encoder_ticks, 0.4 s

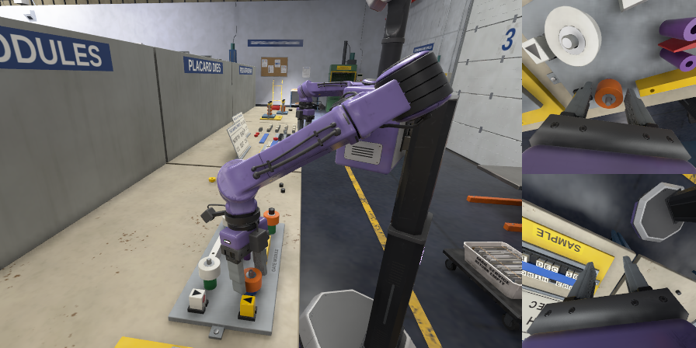R joints 110 61 74 114 -47 -106 21, 459 -240 1032, 0 0 -100, -90 43 0, 50. L joints 60 136 83 113 75 76 -49, 110 629 907, -15 1 -99, -3 -100 0, 59. Torso joints 786. Base. Camera -171 977 1307, 56 -75 -35, -80 -60 2
3299,2738,2890,3345,1514,841,2289,50,2736,3599,2994,3330,2899,2912,1490,59,786,0,0,2048

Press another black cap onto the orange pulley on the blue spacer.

3299,2739,2890,3345,1514,842,2288,50,2724,3627,3043,3356,2905,2954,1478,59,786,0,0,2048
